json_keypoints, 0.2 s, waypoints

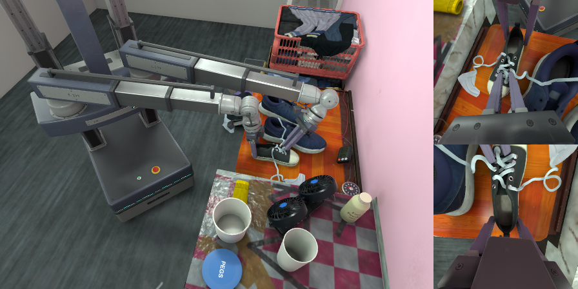R 570 414 33, 15 14 -98, 69 -72 0, 49. L 637 513 68, -5 -56 -83, -94 31 -15, 13. Camera 1034 -57 912, -52 31 -80, 53 85 -1
{"right": {"points": [552.0, 396.7, 149.9, 546.7, 438.6, 32.4, 594.2, 388.9, 32.7]}, "left": {"points": [643.8, 579.5, 167.1, 622.1, 517.8, 65.2, 652.8, 507.7, 70.0]}}

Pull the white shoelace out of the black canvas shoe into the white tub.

{"right": {"points": [551.6, 395.9, 149.9, 548.9, 434.4, 32.5, 589.4, 391.8, 32.3]}, "left": {"points": [642.9, 577.4, 164.9, 621.5, 516.9, 62.2, 652.3, 506.7, 67.1]}}
